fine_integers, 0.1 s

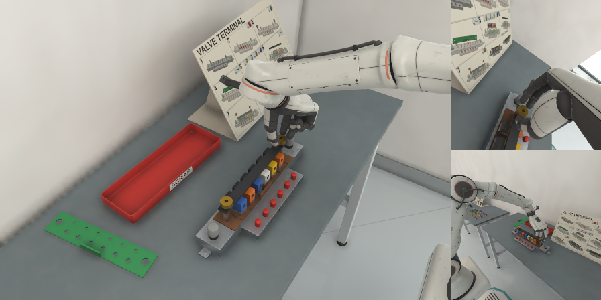R 622 -173 932, 1 0 -100, -16 -99 0, 29, tips 22 43 175, 33 94 177, 9 92 177, -14 57 93, -30 55 84. Base. Camera 310 626 1695, 37 -62 -69, -86 -51 -1
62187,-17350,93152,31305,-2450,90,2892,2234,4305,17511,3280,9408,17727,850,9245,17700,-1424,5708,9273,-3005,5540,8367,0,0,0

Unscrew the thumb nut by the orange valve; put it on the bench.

62159,-17305,92912,31297,-2472,126,3037,2134,4405,17511,3280,9308,17727,850,9145,17700,-1424,5708,9173,-3005,5640,8367,2,0,0
